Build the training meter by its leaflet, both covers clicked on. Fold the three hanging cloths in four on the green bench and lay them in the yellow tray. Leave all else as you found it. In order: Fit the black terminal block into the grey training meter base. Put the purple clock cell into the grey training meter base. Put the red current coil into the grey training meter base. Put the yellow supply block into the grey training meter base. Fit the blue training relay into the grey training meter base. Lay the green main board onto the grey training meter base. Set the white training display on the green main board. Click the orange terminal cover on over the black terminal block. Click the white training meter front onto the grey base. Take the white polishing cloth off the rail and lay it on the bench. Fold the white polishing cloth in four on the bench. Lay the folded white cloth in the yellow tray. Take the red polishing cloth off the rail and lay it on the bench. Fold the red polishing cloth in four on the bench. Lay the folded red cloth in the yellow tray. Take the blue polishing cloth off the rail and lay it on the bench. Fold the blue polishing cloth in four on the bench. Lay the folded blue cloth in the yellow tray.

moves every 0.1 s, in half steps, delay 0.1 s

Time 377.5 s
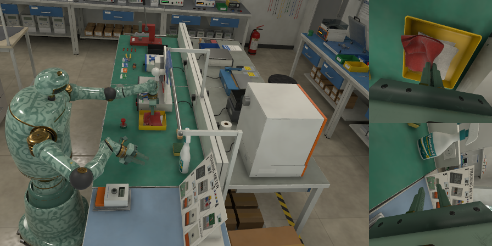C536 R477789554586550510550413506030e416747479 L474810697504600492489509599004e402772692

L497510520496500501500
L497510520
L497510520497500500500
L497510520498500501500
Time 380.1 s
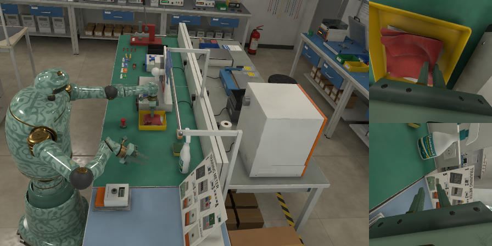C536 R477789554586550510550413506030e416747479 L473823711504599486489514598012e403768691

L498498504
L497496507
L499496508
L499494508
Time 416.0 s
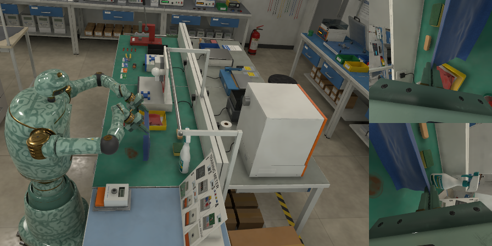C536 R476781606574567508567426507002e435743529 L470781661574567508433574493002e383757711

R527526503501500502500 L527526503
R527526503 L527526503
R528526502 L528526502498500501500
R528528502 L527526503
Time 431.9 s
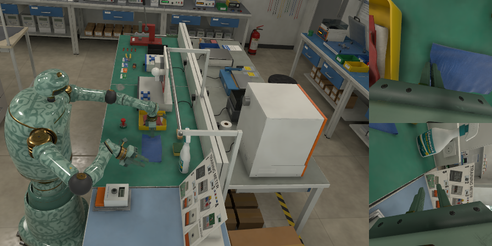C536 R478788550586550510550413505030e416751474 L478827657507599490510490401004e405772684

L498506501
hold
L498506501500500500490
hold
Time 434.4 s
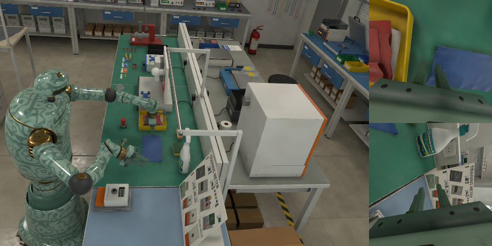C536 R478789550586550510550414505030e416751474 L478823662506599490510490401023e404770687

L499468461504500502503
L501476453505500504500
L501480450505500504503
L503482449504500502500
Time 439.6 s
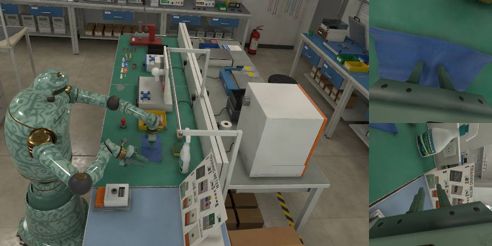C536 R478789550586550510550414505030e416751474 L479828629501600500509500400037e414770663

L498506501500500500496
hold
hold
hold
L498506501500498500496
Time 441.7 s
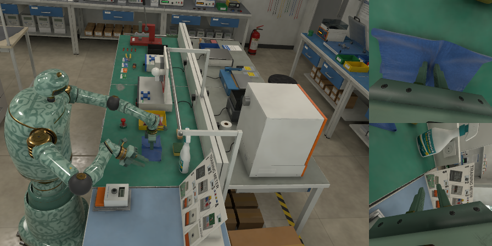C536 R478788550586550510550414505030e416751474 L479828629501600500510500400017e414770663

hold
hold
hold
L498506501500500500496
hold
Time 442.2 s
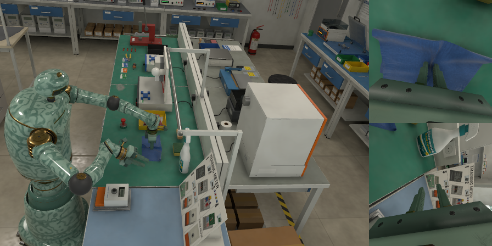C536 R478789550586550510550414505030e416751474 L479828629501600500510500400010e414770663

hold
L500508503
L500508503500500500495
L497506502500500500495
L498506501
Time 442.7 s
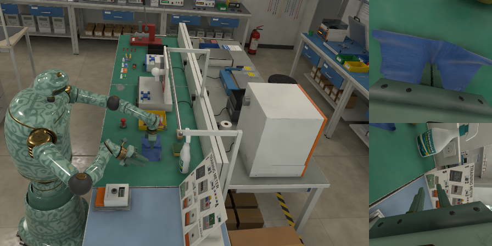C536 R478788550586550510550413505030e416751474 L479828629501600500509500400002e414770663

hold
hold
L498508501
hold
L498506501
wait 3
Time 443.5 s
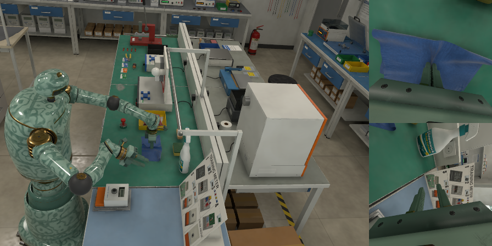C536 R478789550586550510550414505030e416751474 L479828629501600500509500400002e414770663

hold
hold
L498508501
hold
L498506501
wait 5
L498508501
hold
L498506501
hold
hold
hold
hold
L498508501
hold
L498506501
hold
hold
hold
hold
L498508501
hold
L498506501
hold
hold
hold
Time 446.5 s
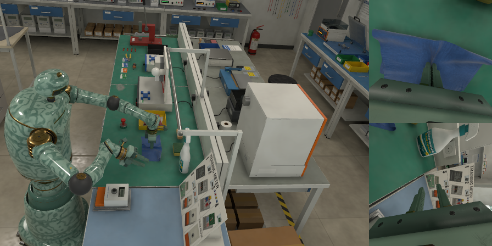C536 R478788550586550510550413505030e416751474 L479828629501600500509500400002e414770663

hold
L498508501
hold
L498506501
hold
hold
hold
hold
L498508501
hold
L498506501
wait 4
L498502501
L498498501
L498492501
L499484498
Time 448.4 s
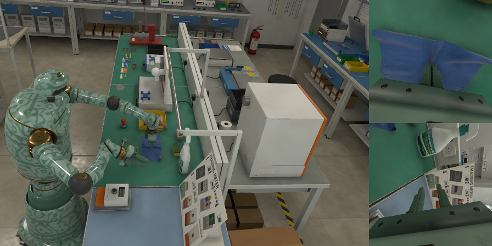C536 R478789550586550510550414505030e416751474 L479827629501600500509500400002e414770664

L499480498
L499480498
L499480498
L499480498
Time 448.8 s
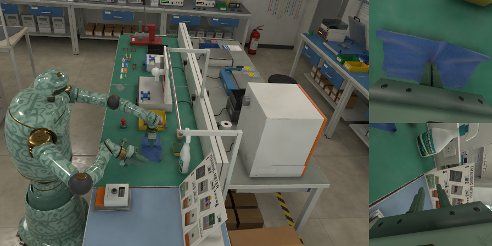C536 R478788550586550510550414505030e416751474 L479824629501600500510500400002e415769664

L499484498
L500488500501500502500
hold
hold
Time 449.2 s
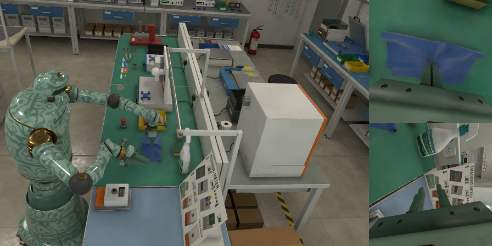C536 R478789550586550510550414505030e416751474 L479821629501600500509500400002e415767664

hold
L497502500
L497506500
L498512501
L500516503
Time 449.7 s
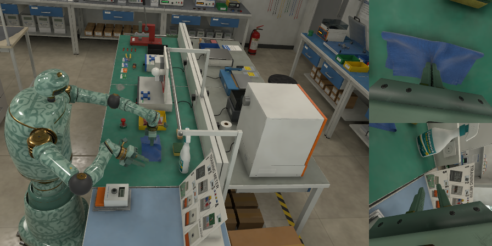C536 R478789550586550510550414505030e416751474 L479821628500600500509500400002e415767664

L498516501
L498514501
L498510501
L498508501
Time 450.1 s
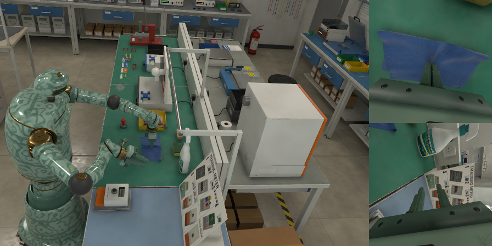C536 R478789550586550510550414505030e416751474 L479825629500600500509500400002e415769664

hold
hold
hold
L500500500
L500504500
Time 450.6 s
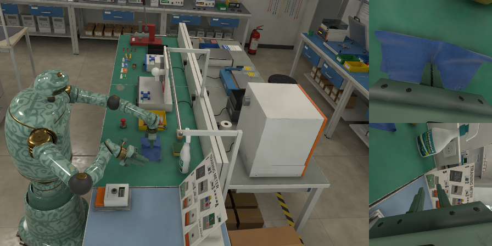C536 R478789550586550510550414505030e416751474 L479826629500600500509500400002e415769664

L500508500499500498500
L500508500
L498506501
L497506500
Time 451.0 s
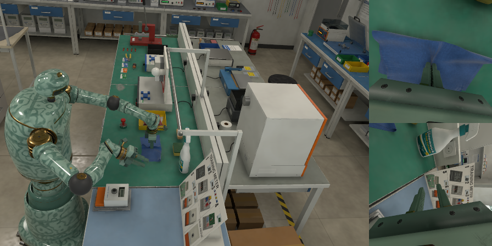C536 R478789550586550510550414505030e416751474 L479828629501600500509500400002e414770664

L500498500
L500498500
hold
hold
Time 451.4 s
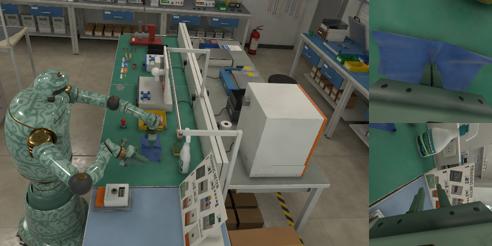C536 R478789550586550510550414505030e416751474 L479827629501600500509500400002e414770663

hold
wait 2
L497500500500500500507
hold
L498500501500500500509
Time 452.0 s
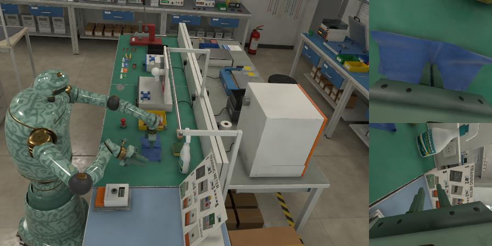C536 R478789550586550510550414505030e416751474 L479828629501600500509500400009e414770664

hold
L500500500500500500505
hold
L500502500500500500506
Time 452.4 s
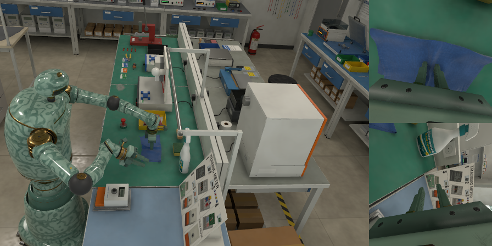C536 R478789550586550510550414505030e416751474 L479828629501600500509500400018e414770664

hold
L498500501500500500506
hold
L498502501502500499506
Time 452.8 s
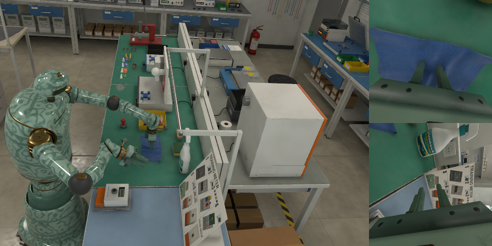C536 R478789550586550510550414505030e416751474 L479828629501600500509500400030e414770663

hold
L499500498500500500507
hold
L499502498500500500506
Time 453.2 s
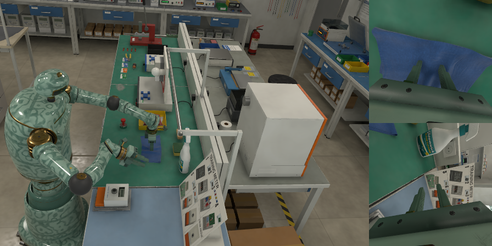C536 R478789550586550510550414505030e416751474 L479828629501600500509500400042e414770664

hold
L498502501500500500506
hold
L500500500500500500506
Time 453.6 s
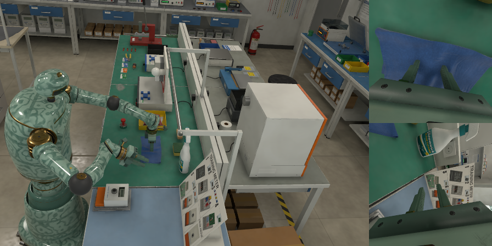C536 R478789550586550510550414505030e416751474 L479828629501600500509500400054e414770664

hold
L499502498500500500507
hold
L497500500500500500506
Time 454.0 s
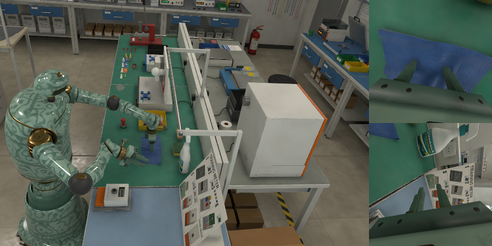C536 R478789550586550510550414505030e416751474 L479828629501600500510500400066e414770664

hold
L500502500500500500504
hold
hold
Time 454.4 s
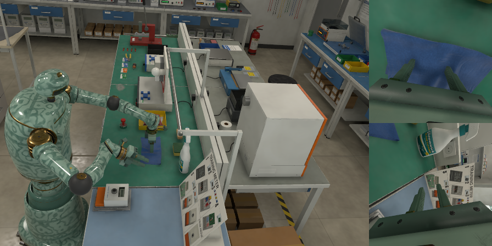C536 R478789550586550510550414505030e416751474 L479828629501600500510500400076e414770664

hold
L500496500
L499490498
L499484496
L499482491497500500500
L500486486
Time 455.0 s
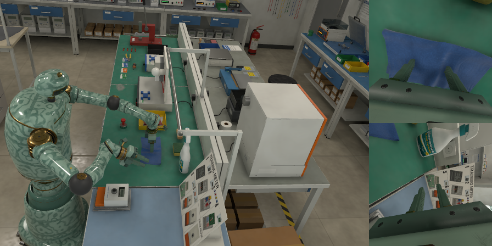C536 R478789550586550510550414505030e416751474 L479826629501600500509500400076e414770664

L500494483
L501498480
L501500480
L500504486
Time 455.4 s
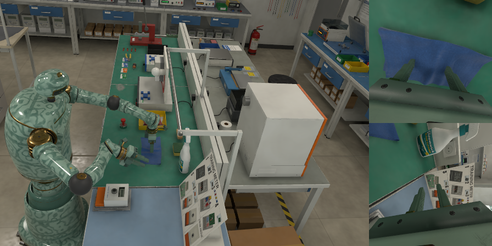C536 R478789550586550510550414505030e416751474 L479825625501600499510499400076e415769662

L500506493
L499504498
hold
hold
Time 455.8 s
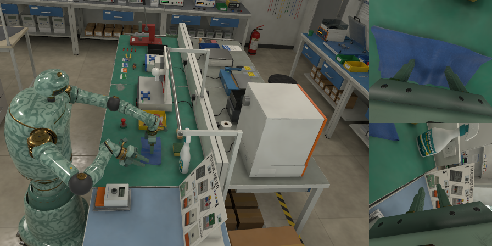C536 R478789550586550510550414505030e416751474 L479826623501600499509499400076e415769660

hold
L500502500
L499504498
L497506500500502500500
L497506500
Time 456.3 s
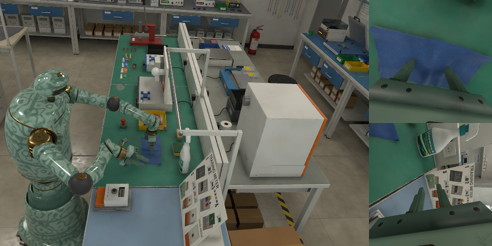C536 R478789550586550510550414505030e416751474 L479826623501600499509499400076e415770660

L498506501
L500506500
L498506501
L497506500
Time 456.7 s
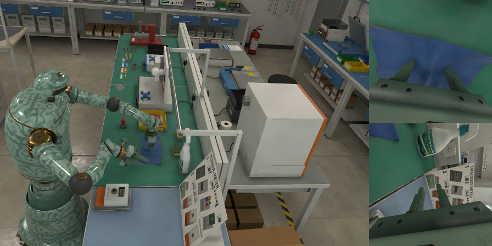C536 R478789550586550510550414505030e416751474 L479828623501600499509499400076e415770660

L500498500
hold
hold
hold
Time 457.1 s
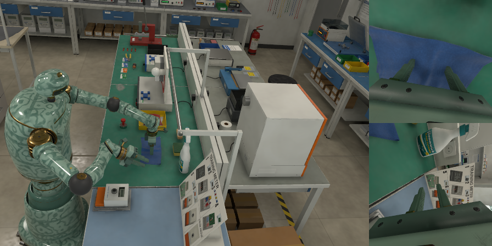C536 R478789550586550510550414505030e416751474 L479828623501600499509499400076e415770660

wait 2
L497500500
L497504500
L498508501
L500508500
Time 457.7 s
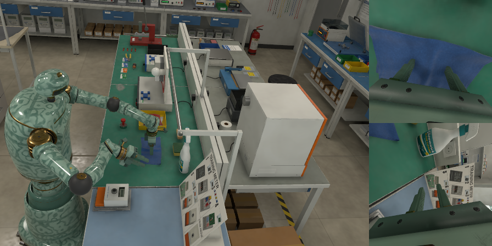C536 R478788550586550510550413505030e416751474 L479828623501600499509499400076e415770660

hold
hold
L498508501500500500494
hold
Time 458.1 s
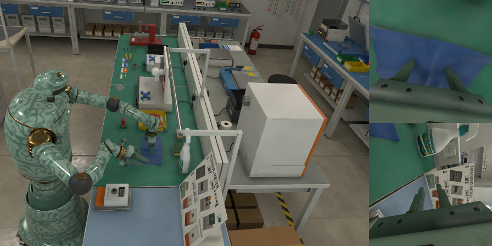C536 R478789550586550510550414505030e416751474 L479828623501600499509499400075e415770659

hold
L498506501
L500506500498500501495
hold
hold
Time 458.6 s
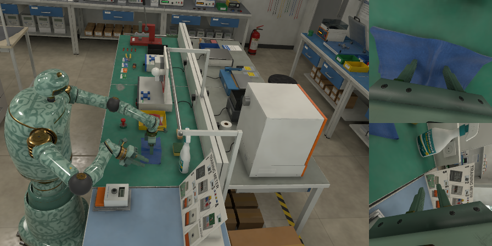C536 R478789550586550510550414505030e416751474 L479828623501600499509499400065e415770659

hold
L498508501500500500494
hold
L497506500
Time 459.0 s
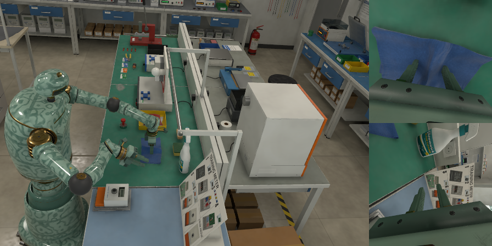C536 R478788550586550510550413505030e416751474 L479828623501600500509499400060e415770659

hold
L498508501500500500495
hold
hold
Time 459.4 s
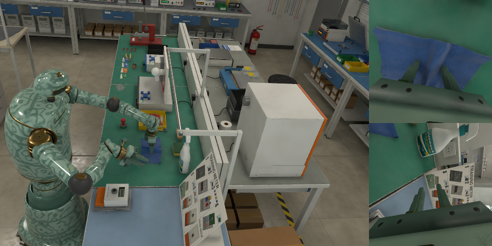C536 R478788550586550510550413505030e416751474 L479828623501600500509499400055e415770659

hold
L498506501498500501495
hold
hold
L499508498
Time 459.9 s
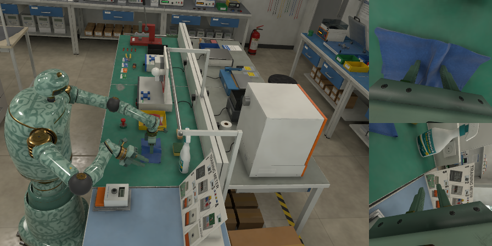C536 R478789550586550510550414505030e416751474 L479828623501600499509499400050e415770659

L499508498500500500495
hold
L498506501
hold
L498508501500500500495
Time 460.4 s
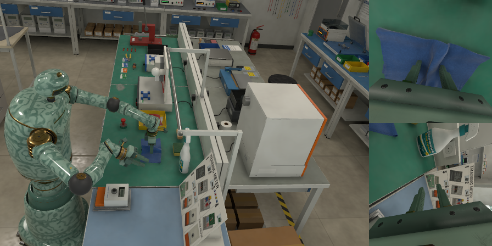C536 R478789550586550510550414505030e416751474 L479828623501600499509499400045e415770659

hold
hold
hold
L498506501498500501494
hold
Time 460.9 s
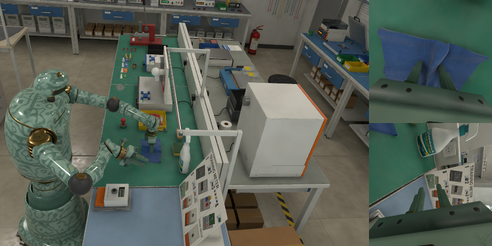C536 R478788550586550510550413505030e416751474 L479828623501600499509499400041e415770659

hold
L498508501
L500508500500500500495
hold
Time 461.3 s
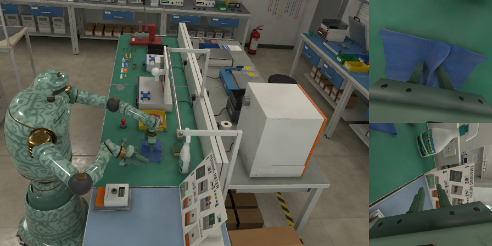C536 R478788550586550510550413505030e416751474 L479828623501600499509499400030e415770659

hold
L497506500
L497508500500500500495
hold
hold
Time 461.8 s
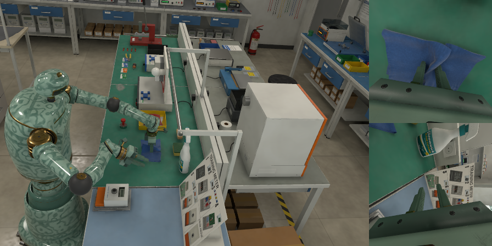C536 R478788550586550510550414505030e416751474 L479828623501600499509499400025e415770659

hold
L498506501498500501495
hold
L500508500500500500500
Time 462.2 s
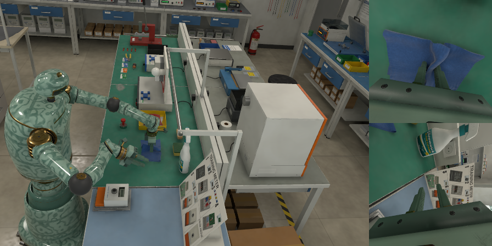C536 R478789550586550510550414505030e416751474 L479828623501600499509499400021e415770659

hold
L498508501500500500494
L498506501
hold
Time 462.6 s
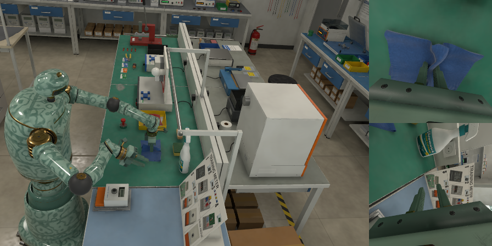C536 R478788550586550510550413505030e416751474 L479828623501600499509499400015e415770659

L499508498
L499508498500500500495
hold
L498506501500500500494
L498508501500500500494
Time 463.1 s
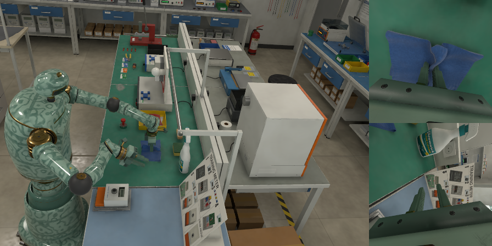C536 R478788550586550510550413505030e416751474 L479828623501600499509499400011e415770659

hold
hold
hold
L498506501498500501490
hold
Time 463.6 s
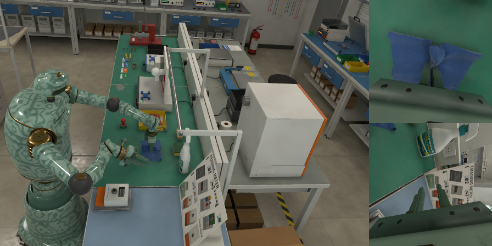C536 R478788550586550510550413505030e416751474 L479828623501600499509499400004e415770659

L497508500
hold
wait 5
L498502501
L498494501
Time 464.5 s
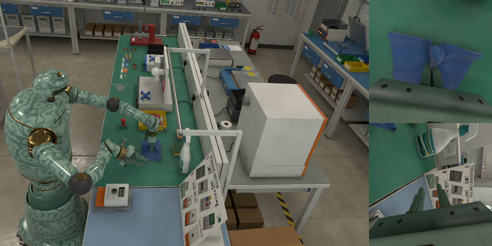C536 R478789550586550510550414505030e416751474 L479828623501600499508499400004e415770660

L498484501
L500476500502500499500
L499474498
L499474498
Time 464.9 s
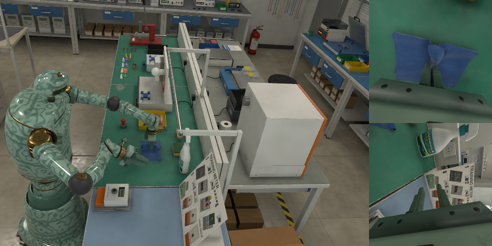C536 R478788550586550510550414505030e416751474 L479824623502600499508499400004e415769660

L500472500503498500500
L500472500
L500474500
L500474500
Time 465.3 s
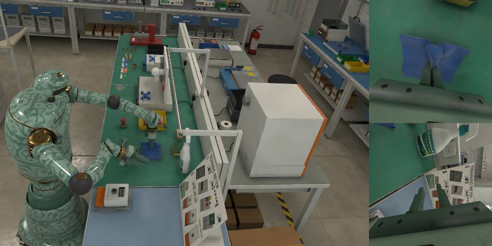C536 R478789550586550510550414505030e416751474 L479819623501600501509500400004e416766660

L500474500
L499474498
L500472500500498497500
L500472500
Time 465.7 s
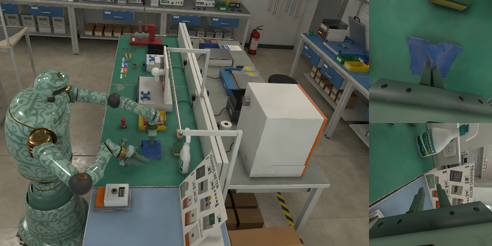C536 R478789550586550510550414505030e416751474 L480814623502600501509500400004e417764661

L498474501
L499474498
L499474498
L499474498500498500500
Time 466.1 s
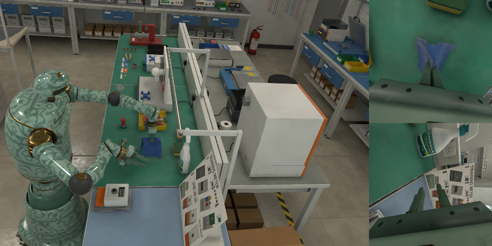C536 R478789550586550510550414505030e416751474 L480807623503600501510500400004e417760662

L500474500
L500474500
L500478500
L499486498
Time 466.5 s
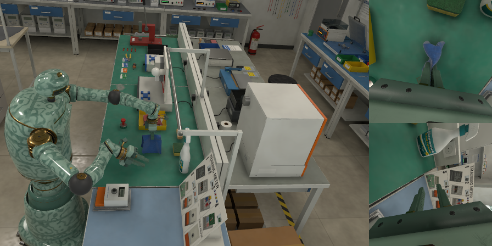C536 R478789550586550510550414505030e416751474 L480802623503600501511500401004e418757662

L499492498
L500496500500500497500
L498498501
hold
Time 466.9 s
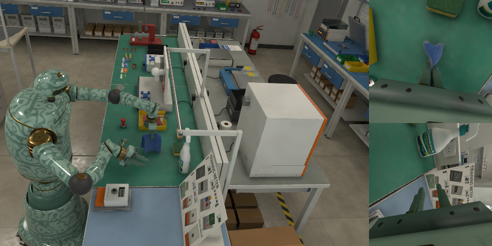C536 R478789550586550510550414505030e416751474 L480801623504600501511500401004e418757662

hold
hold
hold
hold
